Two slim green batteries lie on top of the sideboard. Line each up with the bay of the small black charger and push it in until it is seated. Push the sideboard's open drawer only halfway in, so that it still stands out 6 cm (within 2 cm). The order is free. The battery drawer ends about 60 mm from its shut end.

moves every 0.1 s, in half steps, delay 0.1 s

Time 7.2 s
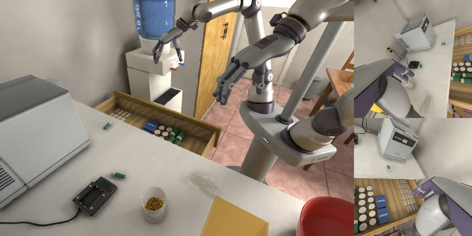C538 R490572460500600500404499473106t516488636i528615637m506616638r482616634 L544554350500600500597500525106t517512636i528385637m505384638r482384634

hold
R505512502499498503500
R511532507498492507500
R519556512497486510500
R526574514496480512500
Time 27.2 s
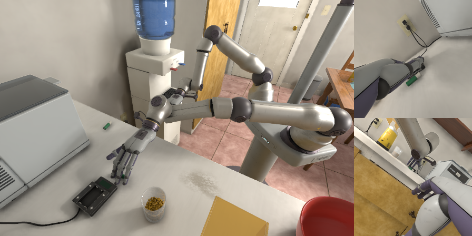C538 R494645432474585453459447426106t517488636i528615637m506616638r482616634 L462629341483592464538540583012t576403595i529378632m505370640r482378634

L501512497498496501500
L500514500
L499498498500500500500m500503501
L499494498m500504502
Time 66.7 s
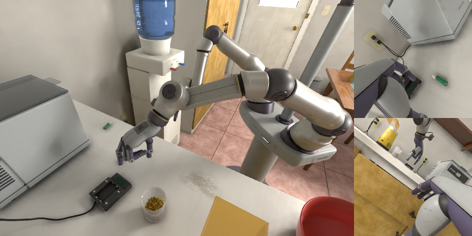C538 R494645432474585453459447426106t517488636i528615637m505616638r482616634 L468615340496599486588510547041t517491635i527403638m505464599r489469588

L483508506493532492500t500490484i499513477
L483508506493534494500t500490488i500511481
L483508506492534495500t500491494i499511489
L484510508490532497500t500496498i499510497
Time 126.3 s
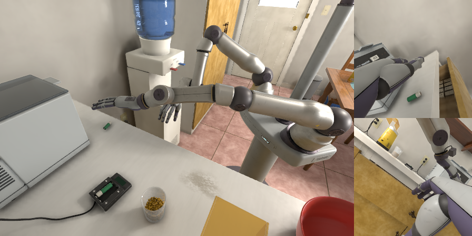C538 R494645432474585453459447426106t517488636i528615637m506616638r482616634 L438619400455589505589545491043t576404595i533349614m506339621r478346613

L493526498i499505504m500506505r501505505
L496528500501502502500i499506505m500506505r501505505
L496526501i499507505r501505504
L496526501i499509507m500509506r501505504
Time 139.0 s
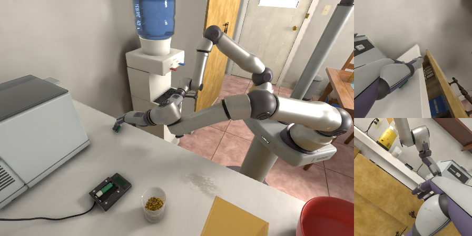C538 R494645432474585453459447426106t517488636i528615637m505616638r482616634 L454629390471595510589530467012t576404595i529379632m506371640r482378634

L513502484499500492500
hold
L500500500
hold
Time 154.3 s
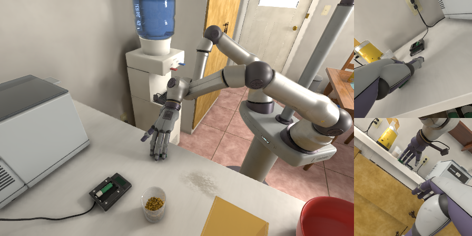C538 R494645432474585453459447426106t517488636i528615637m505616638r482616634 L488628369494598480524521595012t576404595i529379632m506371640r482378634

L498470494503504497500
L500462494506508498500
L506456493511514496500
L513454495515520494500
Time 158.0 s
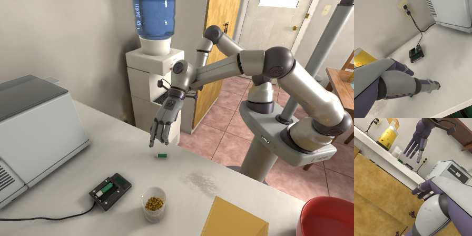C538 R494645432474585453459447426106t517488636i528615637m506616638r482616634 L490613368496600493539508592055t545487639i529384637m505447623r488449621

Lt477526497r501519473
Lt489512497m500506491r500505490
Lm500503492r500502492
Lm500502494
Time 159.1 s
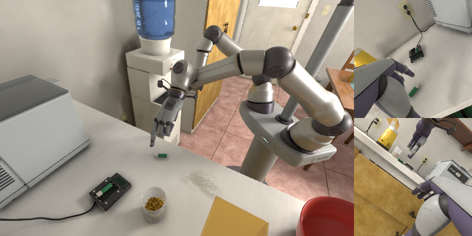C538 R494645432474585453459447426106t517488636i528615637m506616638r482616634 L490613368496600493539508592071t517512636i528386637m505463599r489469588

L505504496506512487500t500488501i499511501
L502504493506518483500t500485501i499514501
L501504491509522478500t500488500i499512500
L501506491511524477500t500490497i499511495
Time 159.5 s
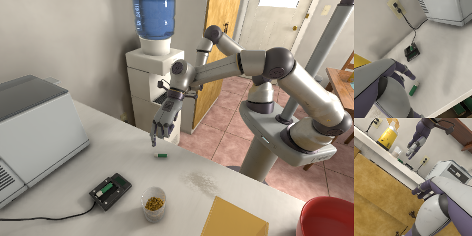C538 R494645432474585453459447426106t517488636i528615637m506616638r482616634 L491614367508600498551498586049t517497637i527400638m505463599r489469588

L501504491511526479500t500490490i499511488
L502504493512528481500t500485480i499513479
L501504491511530483500i499512480
L499504492511530483500t499490487i499511487
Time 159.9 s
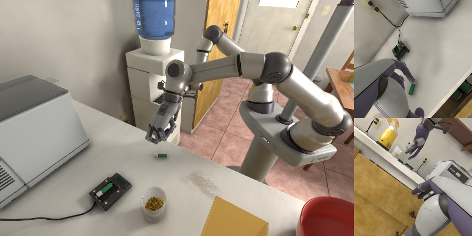C538 R494645432474585453459447426106t517488636i528615637m506616638r482616634 L492615365523597503567482573024t518480620i526416619m505463599r489469588

L500504494511530485500t500492493i499510495
L501506491512532487500t500496497i499506499
L501504491511532489500t500496498i499505500
L500504494512532491500i500502499
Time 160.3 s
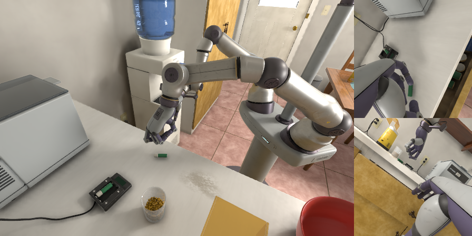C538 R494645432474585453459447426106t517488636i528615637m506616638r482616634 L492615364534594504579469553012t517474614i525426614m505463599r489469588

L499504492510532492500t501493498i500506497m500502496r500501496
L499506492511534494500t500499500i500501500m500500499r500499500
L500504494511534496500t501496499i500504499m500501498r500500498
L499504492510534498500t499502501i500497502m500499502r500499502
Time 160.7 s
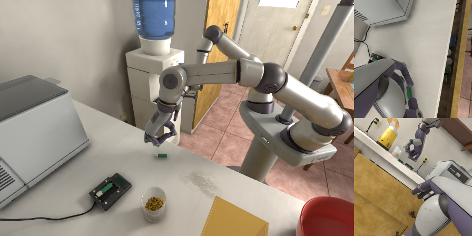C538 R494645432474585453459447426106t517488636i528615637m505616638r482616634 L492616362539592503588462529006t518470613i525429613m506464597r489469587

L498506494510534498500t500501500
L498504494508534499500r500500502
L500504494509536501500t500501500
L500504494510534503500
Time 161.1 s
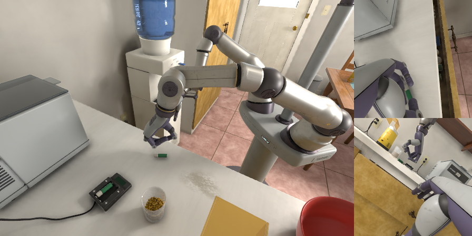C538 R494645432474585453459447426106t517488636i528615637m506616638r482616634 L492617361539592498592461502009t517471613i525427614m505464598r489469588

L500504494508534504500
L500504494506534504500
L499504492507534506500
L498504494507534506500
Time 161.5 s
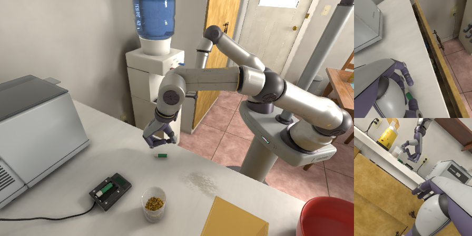C538 R494645432474585453459447426106t517488636i528615637m505616638r482616634 L492618359535594494590465476009t517471613i525427614m505464598r489469588

L498504494507534508500
L498504494507534508500
L500504494505534509500
L499504496504534511500
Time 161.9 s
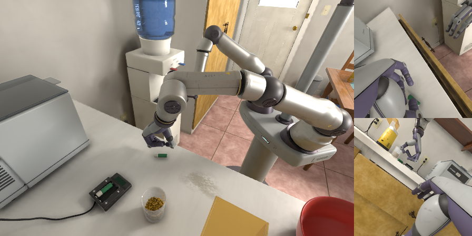C538 R494645432474585453459447426106t517488636i528615637m505616638r482616634 L491619358527596490583472451009t517471613i525427614m505464598r489469588

L500502494505532513500
L498504494507532512500
L498504494505532513500
L499504496503532514500
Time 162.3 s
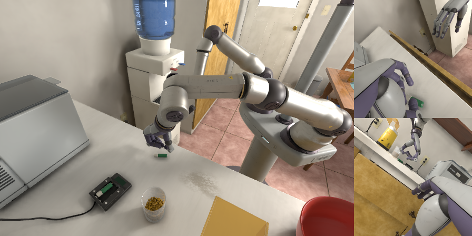C538 R494645432474585453459447426106t517488636i528615637m505616638r482616634 L490620357514598488570482431009t517471613i525427614m506464598r489469588

L500502496504532516500
L498504494506532515500
L498504494504530516500
L498506494504530518500
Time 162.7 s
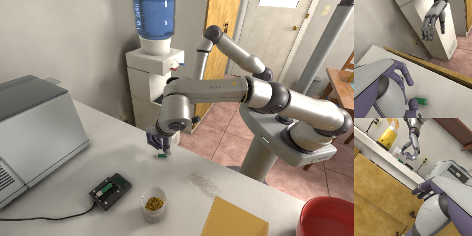C538 R494645432474585453459447426106t517488636i528615637m506616638r482616634 L489621356499599490553492416009t517471613i525427614m506464598r489469588

L500502494505530519500
L498504494503528520500
L498502494503528520500
L500504496504528522500
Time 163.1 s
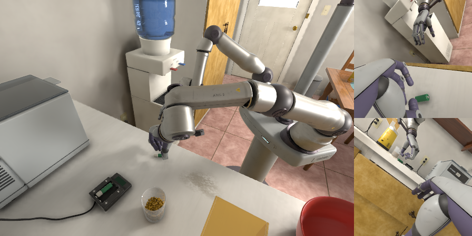C538 R494645432474585453459447426106t517488636i528615637m506616638r482616634 L488621355482598495534501406009t517471613i525427614m505464598r489469588

L500504494502526523500
L498502494502526523500
L499504496503524520500
L499512496503514514500
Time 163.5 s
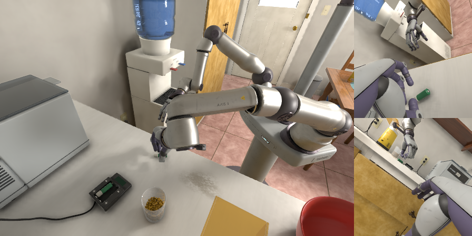C538 R494645432474585453459447426106t517488636i528615637m505616638r482616634 L487622354465594502514507401009t517471613i525427614m505464598r489469588

L499520498500506506500
L500516500
hold
hold
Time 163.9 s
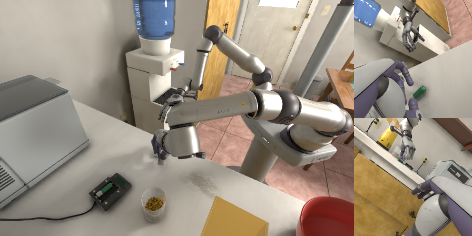C538 R494645432474585453459447426106t517488636i528615637m506616638r482616634 L487625354463593503511507401009t517471613i525427614m505464598r489469588

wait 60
L501508502
L501516504
L501518502
L498514501
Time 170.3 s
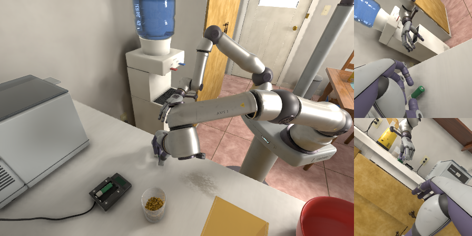C538 R494645432474585453459447426106t517488636i528615637m505616638r482616634 L487627354463593503511507401009t517471613i525427614m506464598r489469588

L498510501
hold
L502500499501500502500
hold
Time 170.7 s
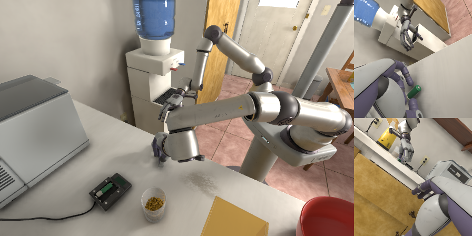C538 R494645432474585453459447426106t517488636i528615637m506616638r482616634 L486628354463593503511507401009t517471613i525427614m505464598r489469588

hold
hold
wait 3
L498502501t500495500i500505500
hold
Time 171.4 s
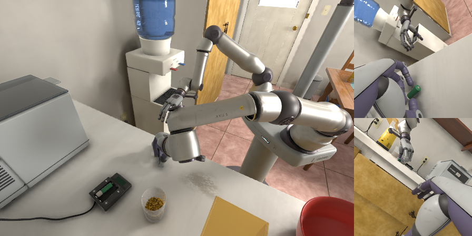C538 R494645432474585453459447426106t517488636i528615637m505616638r482616634 L487629354462593503511508401008t517470613i525428614m506464598r489469588

Li500505500
Lt500498500i500505500
Li500505500
Lt500498500i500505500
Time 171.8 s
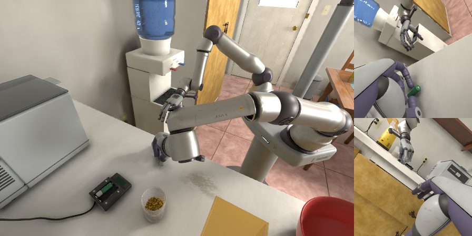C538 R494645432474585453459447426106t517488636i528615637m506616638r482616634 L486629354462593503511508401000t517466613i524435614m506464598r489469588

Lt500497500i500505501
Lt500496500i500504501
Lt500501499i500499500
Lt500499498i500501498m500501498r500501498
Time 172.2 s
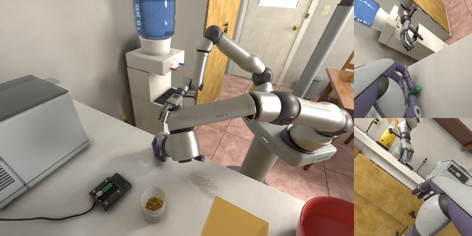C538 R494645432474585453459447426106t517488636i528615637m506616638r482616634 L486628354462593503511508401000t517464614i524438614m506464598r489469588

Lt501498498i500502498m500502495r500502495
L500502500
Lm500502495r500501495
L500502500m500502495r500501495
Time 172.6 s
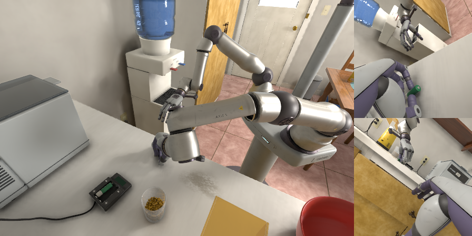C538 R494645432474585453459447426106t517488636i528615637m505616638r482616634 L486629354462593503511508401000t518463613i524438613m505466593r489471583

Lm500502495
Li500502500m500501496r500500496
L500504500t500499499
Li500502499m500500498r500500497
Li500503499m500500497r500500497
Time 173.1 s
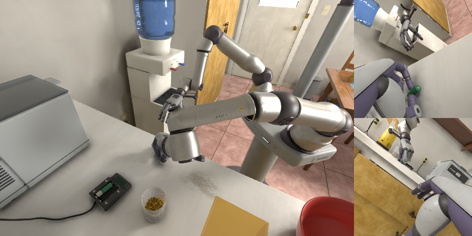C538 R494645432474585453459447426106t517488636i528615637m505616638r482616634 L486629354462593503511508401000t518463613i524438613m506467587r489472577

Lt500498499m500500496r500500496
Lm500500496r500500496
hold
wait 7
L499484498
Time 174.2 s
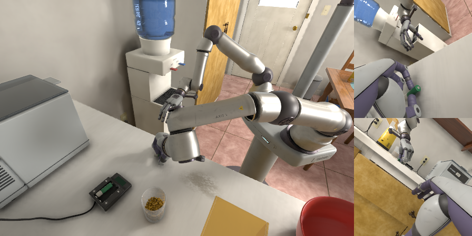C538 R494645432474585453459447426106t517488636i528615637m506616638r482616634 L487629354462593503511508401000t518462613i524438613m505467583r489472573

L501466497
L498458494497496499500t500499499i500502499
L493466492494492496500t500500499m500500501r500500501
L484478485487484494500m500500503r500500503
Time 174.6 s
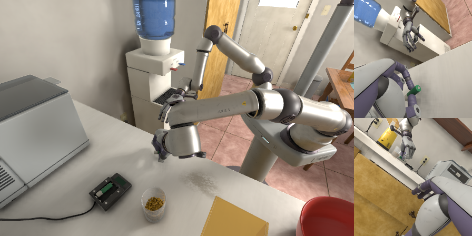C538 R494645432474585453459447426106t517488636i528615637m505616638r482616634 L486622353463593501513506401000t518462613i524438614m506467583r489472573

L478492476483476494500m500500504r500500504
L476500471481470494500
L474500471482470496500
L474498471480470499500m500500501r500500501
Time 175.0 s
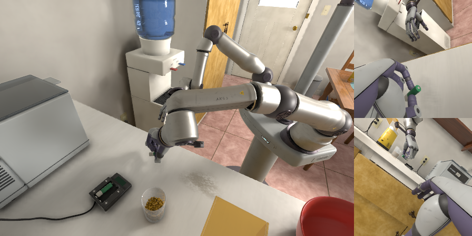C538 R494645432474585453459447426106t517488636i528615637m505616638r482616634 L482621347469594483532493405000t518463613i524438614m505467587r489472577

L474498469481470501500
L474496469482470503500t500499499i500503499m500500499r500500499
L473496467482470504500t500497498i500504498m500500497r500500497
L472494466484468508500m500500496r500500496
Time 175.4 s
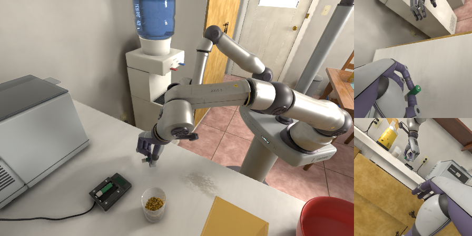C538 R494645432474585453459447426106t517488636i528615637m505616638r482616634 L477620339475590464552481417000t518463613i524438614m505467587r489472577

L470494464483468511500
L467492463483470513500m500500498r500500498
L466494461487472516500
L465492458486474520500
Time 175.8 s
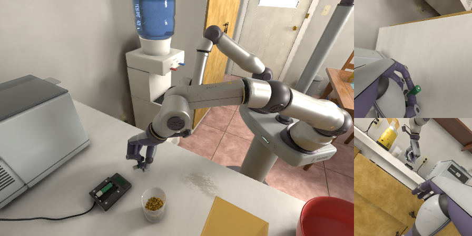C538 R494645432474585453459447426106t517488636i528615637m506616638r482616634 L470618331479583449571477433000t518462613i524438614m506467583r489472573

L462490456488476524500
L460490455493478526500
L459492453497480531500
L457492454499486532500
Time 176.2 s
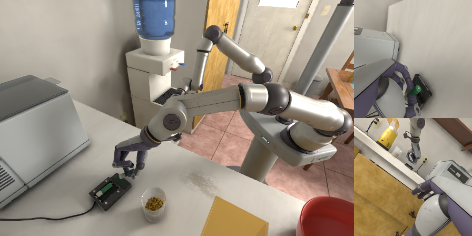C538 R494645432474585453459447426106t517488636i528615637m506616638r482616634 L462616321475575439585488449000t518462613i524438614m505467583r489472573

L457492454504490533500
L459496453506494532500
L466498460507498529500
L477510472507500519500
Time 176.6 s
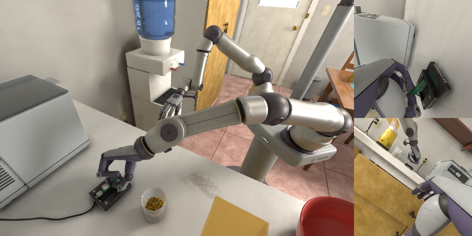C538 R494645432474585453459447426106t517488636i528615637m505616638r482616634 L453614311462570440589510456000t518462613i524438614m506467583r489472573

L489518487504502509500
L494516496t499499499i500503499
Lt499500499i500502499m500500501r500500502
Lm500500503r500500503
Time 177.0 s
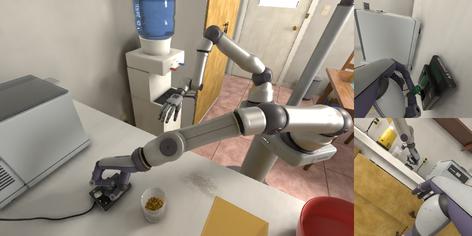C538 R494645432474585453459447426106t517488636i528615637m506616638r482616634 L450617309457569442588516455000t517462613i524438614m505467583r489472573

Lm500500504r500500504
Lm500500504r500500503
hold
hold
hold
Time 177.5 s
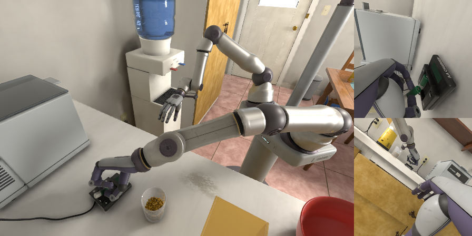C538 R494645432474585453459447426106t517488636i528615637m506616638r482616634 L450617309457569442588516455000t517463613i524438614m506467588r489472577

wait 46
Lt501499499i500503499m500499501r500500501
hold
hold
hold
hold
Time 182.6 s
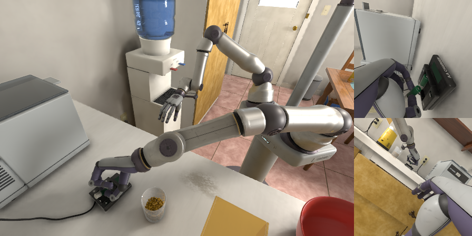C538 R494645432474585453459447426106t517488636i528615637m506616638r482616634 L450617309457569442588516455000t517463613i524439614m505466589r489472578

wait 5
L501504502502500499500
L501510502
L499512503502502499500
L500512504503502501500
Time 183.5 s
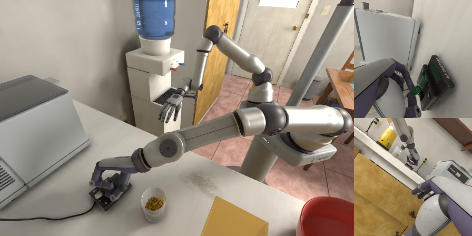C538 R494645432474585453459447426106t517488636i528615637m506616638r482616634 L450618309457570442588517455000t518463613i524439614m506466589r489472578

L500510504503502501500
L501510504502502499500
L503510503501502497500
L504508505501500497500
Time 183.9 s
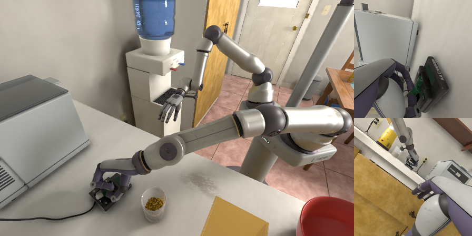C538 R494645432474585453459447426106t517488636i528615637m505616638r482616634 L450621310457571444587517454000t518463613i524439614m505466589r489472578

L505506507503500497500
L505502509
L502504506501502497500
hold
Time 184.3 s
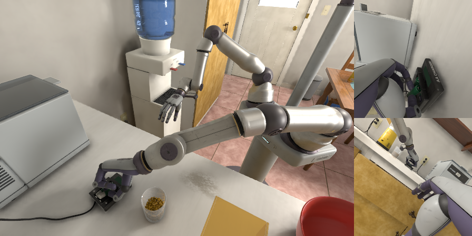C538 R494645432474585453459447426106t517488636i528615637m506616638r482616634 L451621312458572445587516454000t518463613i524439614m505466589r489472578

L500500500500500500500
Lm500500499
Lr500500499
Lm500501499
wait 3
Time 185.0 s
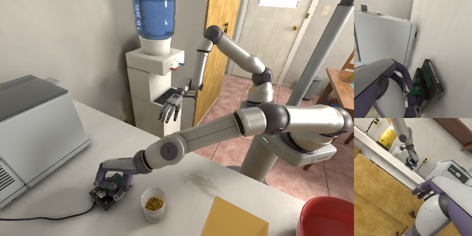C538 R494645432474585453459447426106t517488636i528615637m505616638r482616634 L451621312457572446587516454000t518463613i524439614m506467588r489472578

hold
Lr500500501
hold
Lm500499501
hold
L500502500t500499499i500501499
Lt500499500i500501500m500501499
Lt500501500i500499500m500501499
Lt500502500i500498500
Lt500503501i500497500
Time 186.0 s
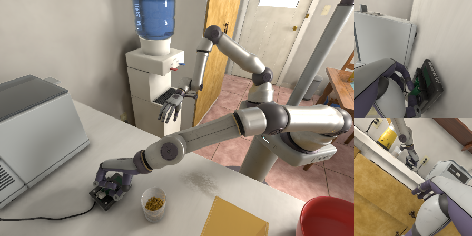C538 R494645432474585453459447426106t517488636i528615637m505616638r482616634 L451622312457572446587517454000t518464614i524438613m505467587r489472578

Lt500504500i500496500
Lt500505501i500494501
Lt501505501
Lt500504500i500495501
